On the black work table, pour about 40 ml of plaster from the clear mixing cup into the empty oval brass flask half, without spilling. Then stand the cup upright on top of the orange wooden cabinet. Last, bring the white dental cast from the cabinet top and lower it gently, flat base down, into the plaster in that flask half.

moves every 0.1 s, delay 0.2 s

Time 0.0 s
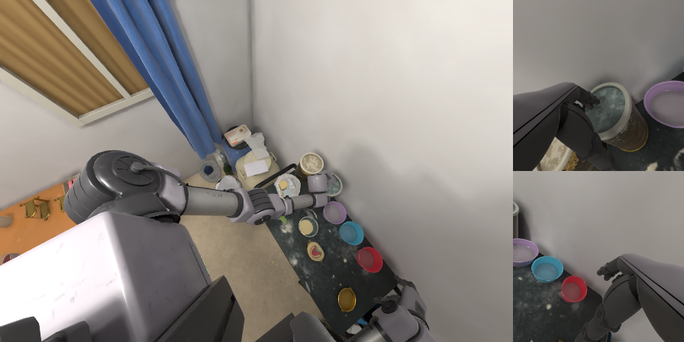C569 R621686206500600500585500553096t515488623i526605624m505606625r484606622l460602603e528648160 L586717314500600500415500447096t515512623i526395624m505394625r484394622l460398603e499632273 E558569

hold
E492499
E470495
E438490
E403485
E374480
E355477
E348476
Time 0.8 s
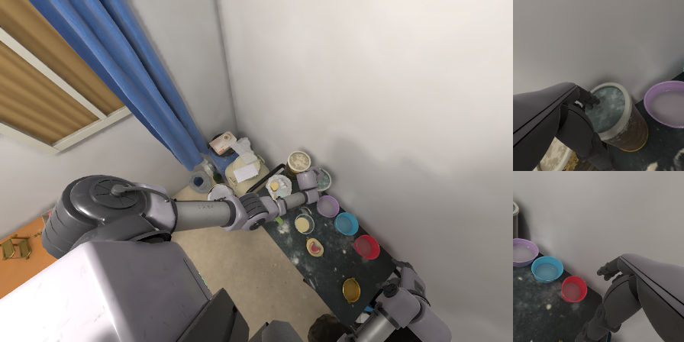C568 R624686223500600500576500565096t515488623i526605624m505606625r484606622l460602603e538648164 L574718325500600500424500435096t515512623i526395624m505394625r484394622l460398603e494633272 E543566

E351477
E369479
E396484
E432489
hold
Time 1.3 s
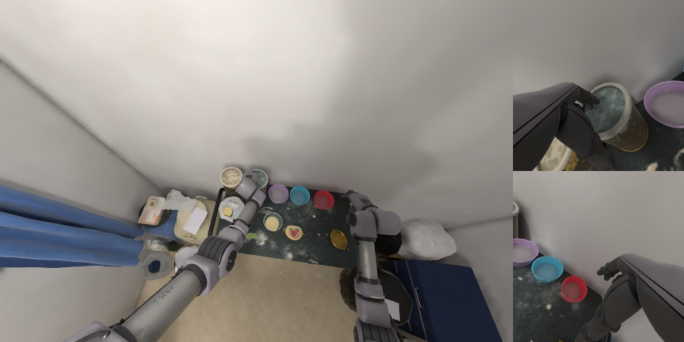C561 R597689306500600500514500599096t515488623i526605624m505606625r484606622l460602603e572651205 L491721349500600500486500401096t515512623i526395624m505394625r484394622l460398603e467636256 E500560

hold
hold
hold
hold
hold
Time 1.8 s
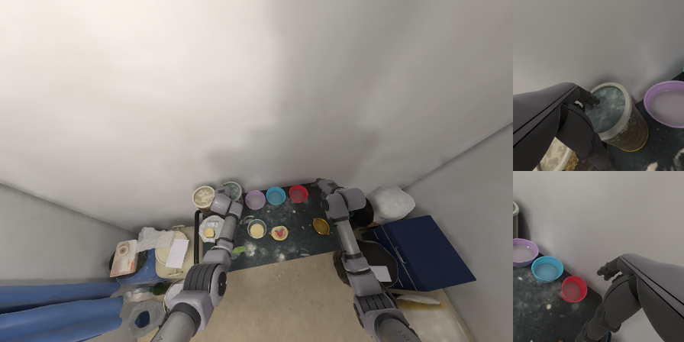C558 R575689334500600500483500599096t515488623i526605624m505606625r484606622l460602603e582652230 L461721342500600500517500401096t515512623i526395624m505394625r484394622l460398603e467636247 E490558

hold
Rt500498500i500503499m500501500
Rt500491496i501511494m500507496r500503498l500501499
Rt500483491i502519488m500514492r499508495l499507496
Rt500479488i503523483m500521485r498517489l497515488
Rt500482487i502518484m500520484r498523483l496519484
Rl496518482
Rm500507493
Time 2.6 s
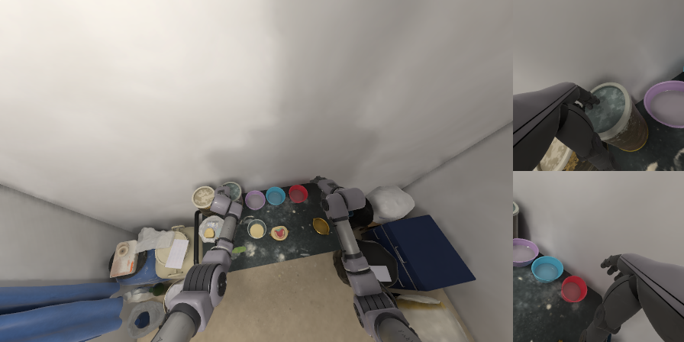C558 R575689334500600500483500598096t515467611i529629609m505627612r482622611l458613595e582652230 L461721342500600500517500402096t515512623i526395624m505394625r484394622l460398603e467636247 E490558

Rr500504496
Ri500498502m500499501r500499501l500499501
R497500499499499502500t500502501i499494505m500495505r501495505l501495506 L494499499501499500500
R493500497498498504500t500506504i499491508m500492508r501491508l501495506 L484498497503498501500
R488500495496497508500t500508508i499489509m500490509r501489509l501495505 L471496494506496502500
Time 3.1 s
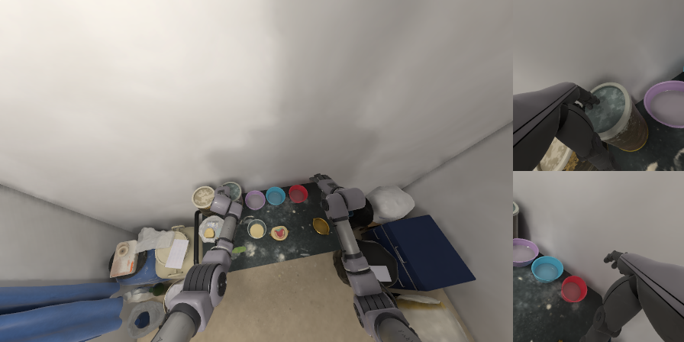C558 R574689334499600499482500598096t515463607i529630607m505631607r481630604l456620588e582652230 L460721342500600501518501402096t515512623i526395624m505394625r484394622l460398603e467637246 E490558

R483500492495497511500t500508507i499495504m500495504r501494504l501496504 L461493491509494503500
R479500491494496514500t500503504i499495504m500494504r500496503 L455490487511494504500
R475501489493495516500t500503502i500499500m500499500 L450486483512494505500
R475500488492495517500t500504502i500497502m500498501 L451481481512495506500
R475500488492495517500t500501501i500499501m500499502 L454477479512496507500
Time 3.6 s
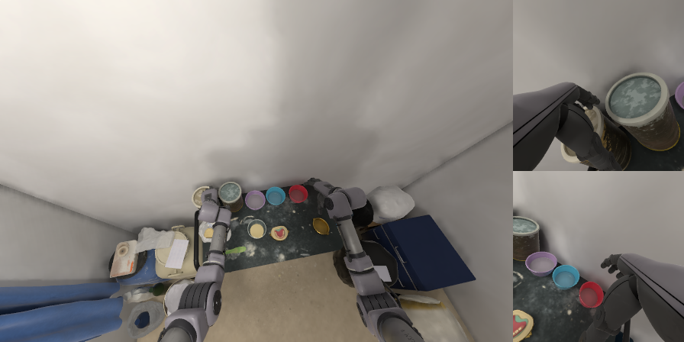C558 R564690329479597489475505597096t515471615i528620615m505621616r482620613l457614594e585651231 L440716337493598516526517405096t515512623i526395624m505394625r484394622l460398603e462647232 E490558

R475500488493495517500t500502502i500499501m500499501 L457473475511496507500
R475501487493495518500t500507504i500496502m500497501 L460470473511497507500
R476502487494495518500t500499499i500499500m500499500 L465466473511498508500
R477502487494495518500t500499499i500499501m500498502r500497502l501497502 L469462471511499508500
R478502487494495517500t500499499i500500501m500498502l500498502 L474460471511500508500
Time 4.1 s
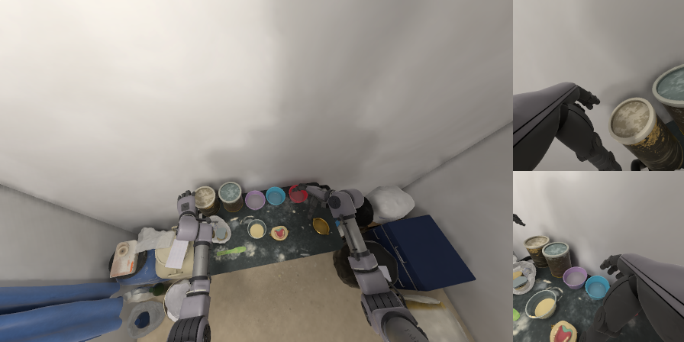C558 R550689322453584475464508593096t515477619i527617617m505619617r482620613l458614594e588650231 L418701326480592535528539412096t515512623i526395624m505394625r484394622l460398603e456654211 E490558

R478501488494495517500t500499499i500502499m500501500r500501500l500501499 L478457470511501508500
R479497489494496518500r500502499 L483455470511502508500
R481493489494496518500t500498499 L488453470511502508500
R484489490495496517500 L492452471510503508500
R486487491496497515500 L497453472510504507500
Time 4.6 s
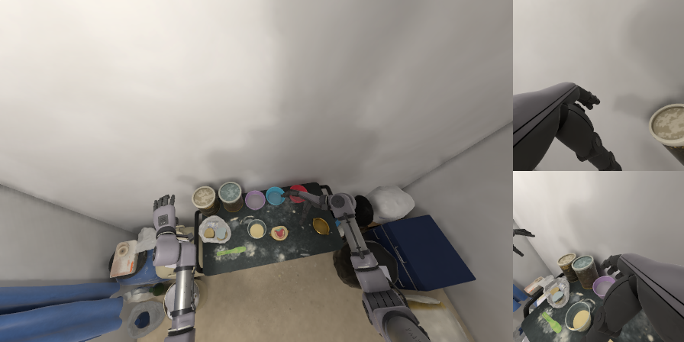C558 R538688315432563462454505589096t515475617i527619616m505620617r482620614l458613595e588649232 L407678311469580552519559422096t515512623i526395624m505394625r484394622l460398603e450656190 E490558

R489488493497498512500 L501452472510504507500
R493491495498498509500 L504451472509504507500
R496494498499499505500 L507451473509505506500
L510451474509506505500
L512453474508506505500
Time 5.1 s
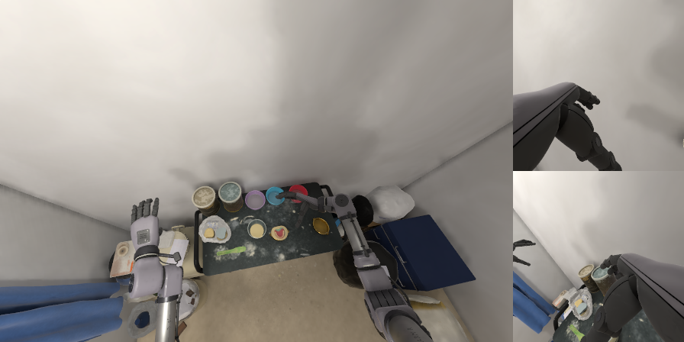C558 R532682311423547456450500587096t515474616i527619616m505620617r482620614l458613595e589649231 L407653296465565567506573432096t515512623i526395624m505394625r484394622l460398603e444653170 E490558

L514454474508506505500
L515456476508506505500e482486471
L515460478507506504500e486487476
L513468484506505503500
R501500500 L510478489504503501500
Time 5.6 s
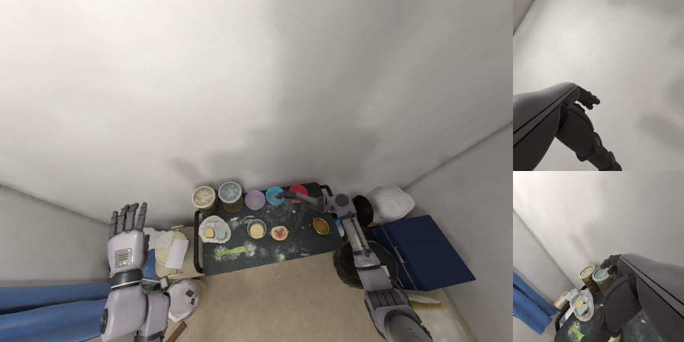C558 R532682311423547456450500587096t515474616i527619616m505620617r482620614l458613595e589649231 L414629283468553579492581442096t515512623i526395624m505394625r484394622l460398603e437647155 E490558

L506488494502502501500
hold
L501499500501500500500
hold
hold
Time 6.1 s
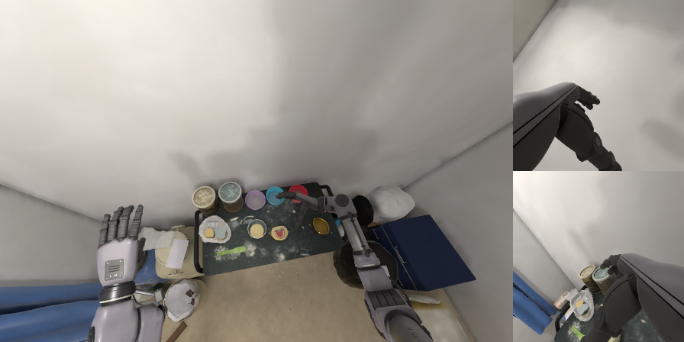C558 R532682311423547456450500587096t515474616i527619616m505620617r482620614l458613595e589649231 L417623280470549582489584446096t515512623i526395624m505394625r484394622l460398603e436645152 E490558

hold
hold
B502502500
B509509500
B519519499
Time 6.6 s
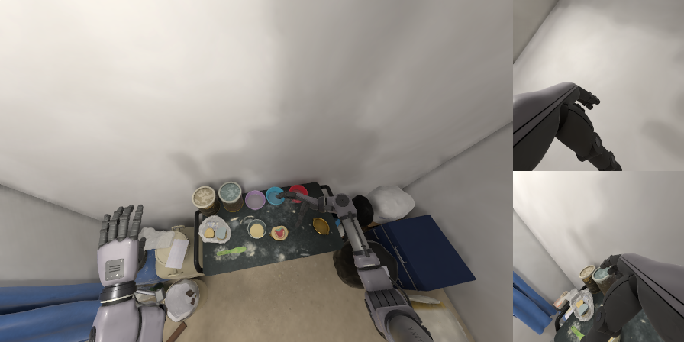C558 R532682311423547456450500587096t515474616i527619616m505620617r482620614l458613595e589649231 L417623280470549582489584446096t515512623i526395624m505394625r484394622l460398603e437646152 E490558

B527527499
B527528499
L499500500 B520521499
hold
hold
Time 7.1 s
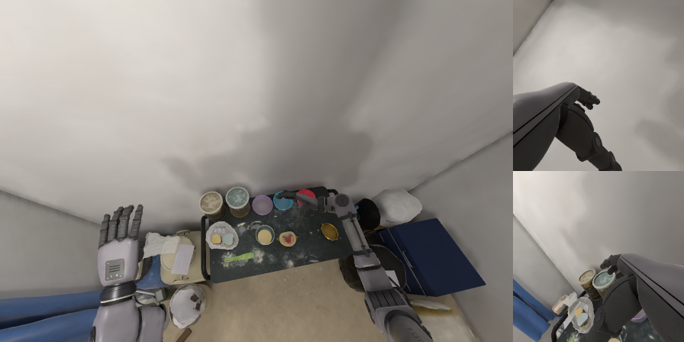C558 R530680314423547456450499587096t515474616i527619616m505620617r482620614l458613595e587648234 L415621283470549582489584446096t515512623i526395624m505394625r484394622l460398603e436644156 E490558

hold
hold
hold
hold
R500501500
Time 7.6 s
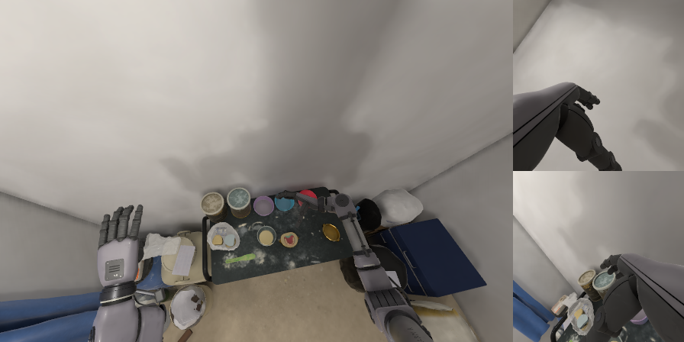C557 R533682316423547456450500587096t515474616i527619616m505620617r482620614l458613595e590649236 L419622284469549582489584446096t515512623i526395624m505394625r484394622l460398603e439645157 E490558

R500503500e500503500 L500503500e500503500
R500508500e500509500 L500509500e499509500
R500514500e500515500 L500515500e499515500
R500519500e500519500 L500519500e500519500
R500523500e499521500 L500523500e504521500
R500528500e498523501 L500528500e510524500
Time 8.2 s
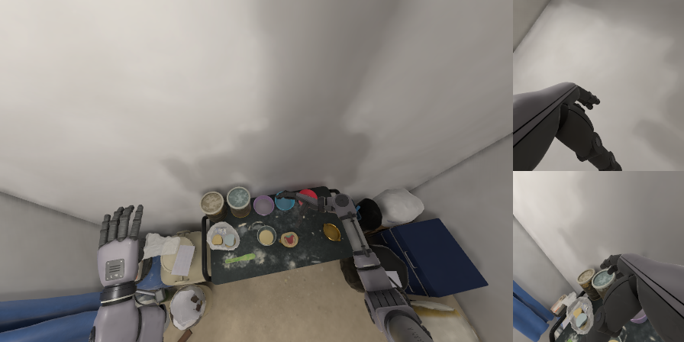C557 R533684316423547456450500587096t515474616i527619616m505620617r482620614l458613595e590652236 L419624284469549582489584446096t515512623i526395624m505394625r484394622l460398603e440648157 E490558

R500528500e498524501 L500528500e508524500
R500523500e500522500 L499523500e501522500
R500521500e500522500 L499521500e498522500
R500521500e500522500 L499521499e498521499
R500522500e500523500 L500523499e498522499
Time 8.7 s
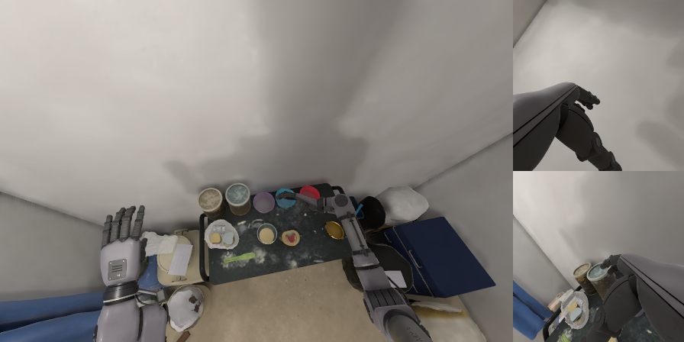C558 R532685313423547456450500587096t515474616i527619616m505620617r482620614l458613595e588652233 L417625281469549582489584446096t515512623i526395624m505394625r484394622l460398603e441648154 E490558

R500525500e499524500 L500525500e501523500
R500522500e500522500 L499523500e499522500
R500521500e500522500 L500522500e498522500
R500523500e500523500 L500523500e500522500
R500524500e499523500 L499524500e501522500
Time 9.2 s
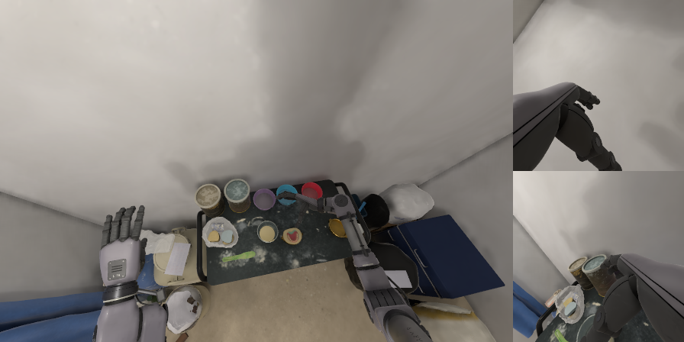C559 R529685312423547456450500587096t515474616i527619616m505620617r482620614l458613595e585652232 L414626281469549582489584446096t515512623i526395624m505394625r484394622l460398603e437649153 E490558

R500523500e500523500 L499522500e499522500
R500522500e500523500 L500522500e498522499
R500522500e500522500 L500522499e498522499
R500523500e500523500 L500524499e500522499
R500524500e500524500 L499524500e499523500
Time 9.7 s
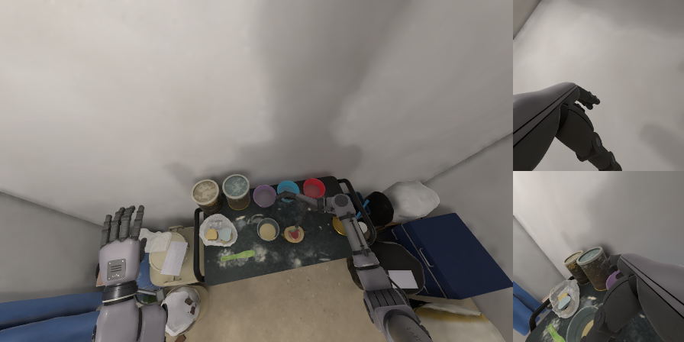C558 R532685311424547455449500586096t515474616i527619616m505620617r482620614l458613595e590652232 L418625279469549582490584446096t515512623i526395624m505394625r484394622l460398603e443648152 E490558

R500521500e500523500 L499521500e496522500
R500518500e502522499 L500517500e491521500
R500513500e502517499 L500513500e491516499
R500508500e501510500 L500508500e495509500
Le500502500
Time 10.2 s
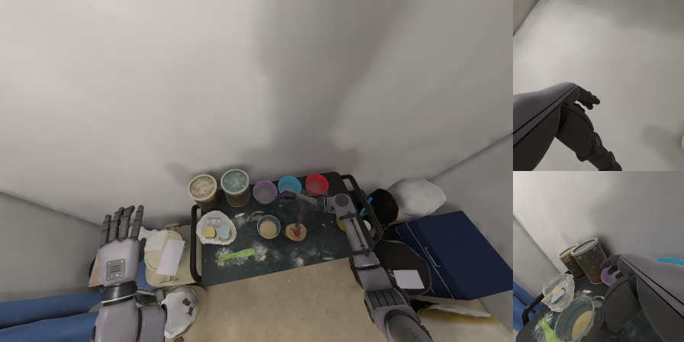C558 R534684312423547457451500587096t515474616i527619616m505620617r482620614l458613595e591652232 L420624282470549582489584446096t515512623i526395624m505394625r484394622l460398603e439648154 E490558

hold
R500500500 L500501500
hold
hold
R496505496
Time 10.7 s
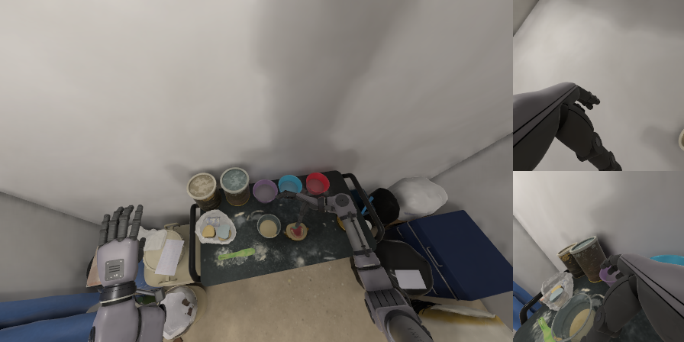C558 R535681312423547457451500587096t515474616i527619616m505620617r482620614l458613595e591648232 L420622282470549582489584446096t515512623i526395624m505394625r484394622l460398603e439644154 E490558

R491511492
R485517487
R482521484
R479523482500499500500
R478524482
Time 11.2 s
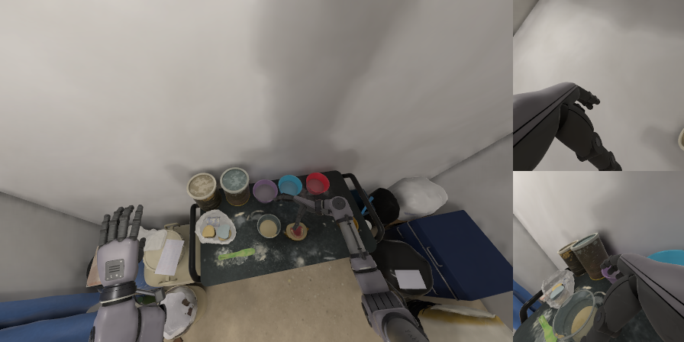C558 R530686308423547457451500587096t515474616i527619616m505620617r482620614l458613595e586651228 L420622282470549582489584447096t515512623i526395624m505394625r484394622l460398603e440644154 E490558

R480520484
R483515486
R487511488
R490508491
R494504496
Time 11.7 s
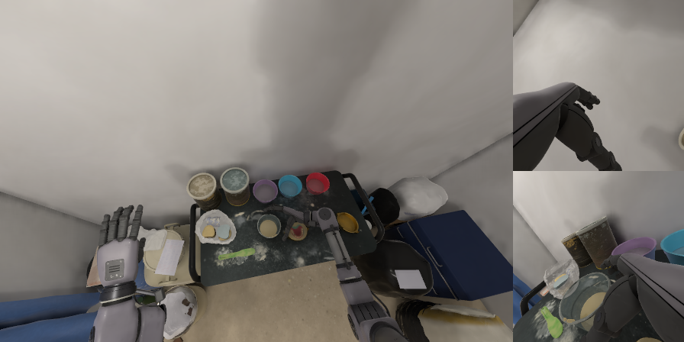C558 R520696300423547456450500587096t515474616i527619616m505620617r482620614l458613595e577654222 L420622282470549582489584447096t515512623i526395624m505394625r484394622l460398603e440645154 E490558

hold
hold
hold
Ri500497502m500497503r500497503l501498502
Rt501507504i499493504m500492503r501492503l501495504
Rt501513506i499492503m500491502r501492503l501495504
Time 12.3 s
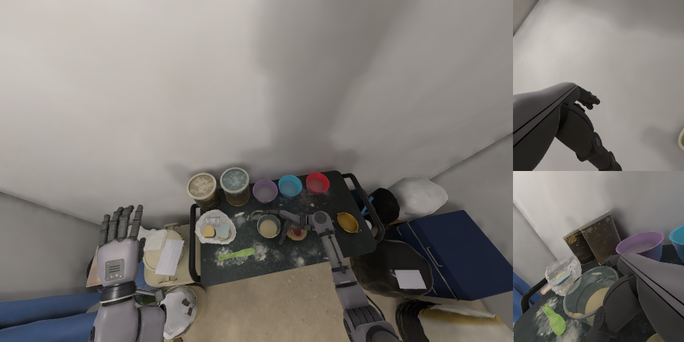C558 R518697298423547456450500587096t515474616i527619616m505620617r482620614l458613596e575654221 L420622282470549582489584447096t515512623i526395624m505394625r484394622l460398603e440645154 E490558

Rt501510504i499492503m500492502r501492503l501496503
Rt502517505i500497502m500497503r501492503l501496503
Rt502517505i500497502m500497503r501491502l501495503
Rt502516505i500497502m500497503r501491502l501495503
Rt502516504i499491503m500496503r501492502l501496502
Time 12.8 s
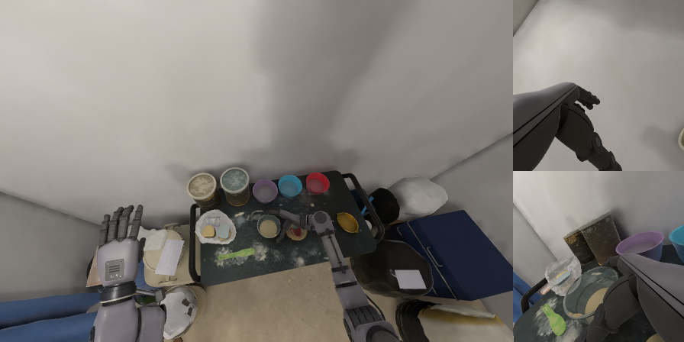C558 R518697298423547456450500587096t517490623i527611620m505611622r484608619l459606601e575654221 L420622282470549582489584447096t515512623i526395624m505394625r484394622l460398603e440645154 E490558

Rt502517502i499493502m500496502r501494502l501497502
Rt502517502m500494502r501494502
Rt502517502m500493502r501494502l501497502
Rt502517501m500494502r501493501l501496502
Ri499494502m500493501l501495502
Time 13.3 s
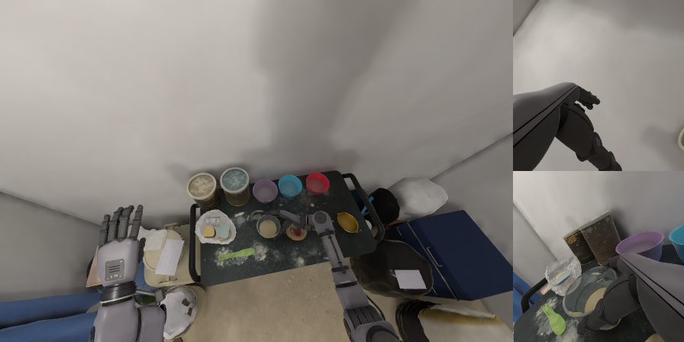C558 R518697298423547456450500587089t518503627i526609621m505605625r485598621l461600604e575654221 L420622282470549582489584447096t515512623i526395624m505394625r484394622l460398603e440645154 E490558

Rm500493501l501496502
Rt501516501l501497501
hold
R500499500
R500493500
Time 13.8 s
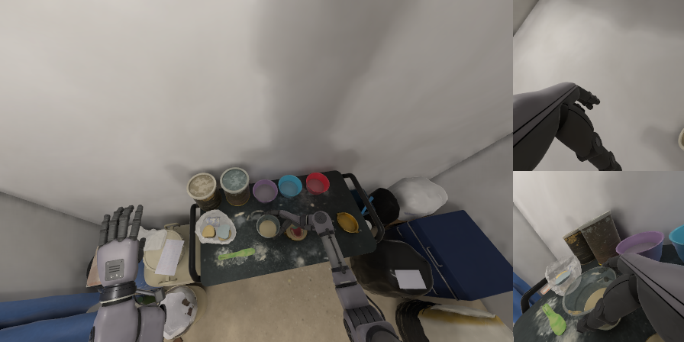C558 R518697298423547456450500587087t520504627i526609621m505603626r485596622l462593607e575654221 L420622282470549582489584447096t515512623i526395624m505394625r484394622l460398603e440645154 E490558

R500485500
R501474500
R501467500
R500464501
R500466501
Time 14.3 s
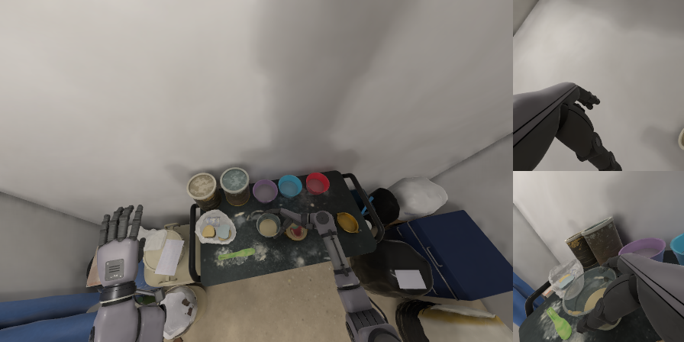C558 R519688298423547456450500587087t520504627i526609621m505603626r485596622l462593607e577654219 L420622282471549582489584447096t515512623i526395624m505394625r484394622l460398603e440644154 E490558

R500473500
R500482500
R500491500
hold
R500499500
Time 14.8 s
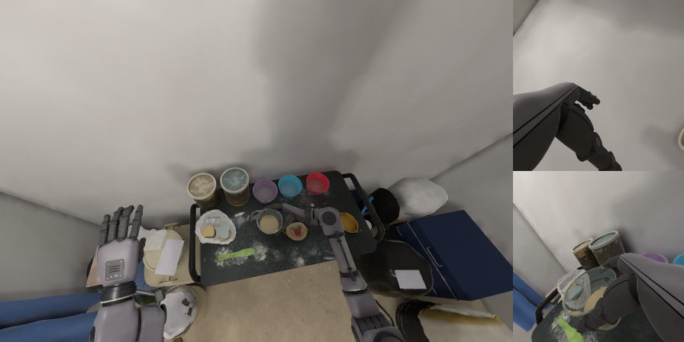C558 R518676298423547456450500587087t520504627i526609621m505603626r485596622l462593607e579653218 L420622282470549582489584447096t515512623i526395624m505394625r484394622l460398603e440645154 E490558

hold
R501500500
R509500502500500499500
R519500503501500498500
R532499505502500497500
R542500506503500496500
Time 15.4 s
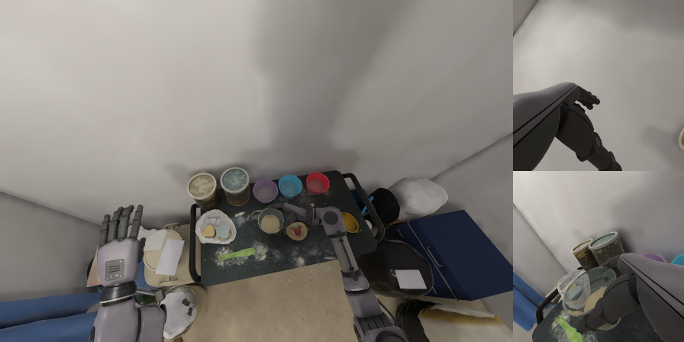C558 R522676299424548456450500587087t520504627i526609621m505603626r485596622l462593607e584652218 L420622282470549582489584447096t515512623i526395624m505394625r484394622l460398603e440645154 E490558

R550500508503500495500
R553499508503500495500
R554499508503500495500
R555500507503500495500
R554500507503500495500
